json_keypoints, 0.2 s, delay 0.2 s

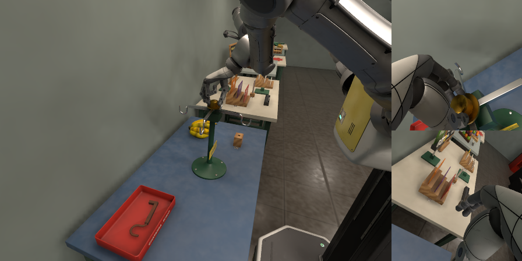R 549 -416 414, 0 0 -100, -9 -100 0, 104, tips 9 -10 133, 26 113 134, 7 112 136, -11 44 71. L 582 -23 341, 0 1 -100, -100 -8 0, 25, tips 15 -28 134, 26 -70 135, 7 -68 135, -11 -47 60. Base. Camera 387 704 616, 30 -82 -48, -93 -36 3
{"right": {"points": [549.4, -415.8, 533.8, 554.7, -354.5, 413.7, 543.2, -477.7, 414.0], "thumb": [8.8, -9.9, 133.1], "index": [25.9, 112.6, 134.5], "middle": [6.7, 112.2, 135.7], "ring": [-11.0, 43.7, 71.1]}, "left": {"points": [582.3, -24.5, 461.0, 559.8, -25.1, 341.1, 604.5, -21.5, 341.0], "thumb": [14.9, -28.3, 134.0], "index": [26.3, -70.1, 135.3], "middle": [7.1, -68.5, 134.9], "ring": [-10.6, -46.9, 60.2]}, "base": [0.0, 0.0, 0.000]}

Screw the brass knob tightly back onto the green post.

{"right": {"points": [549.2, -415.7, 533.9, 554.6, -354.7, 413.6, 543.1, -477.7, 414.1], "thumb": [9.1, -10.1, 133.4], "middle": [6.7, 112.4, 135.7], "ring": [-11.0, 43.2, 70.5]}, "left": {"points": [581.1, -23.4, 460.0, 570.0, -13.5, 340.0, 592.4, -33.2, 340.0], "thumb": [13.9, -50.0, 128.0], "index": [23.8, -57.7, 131.6], "middle": [6.5, -59.5, 132.1], "ring": [-10.6, -47.0, 60.3]}, "base": [-0.1, -0.2, 0.000]}
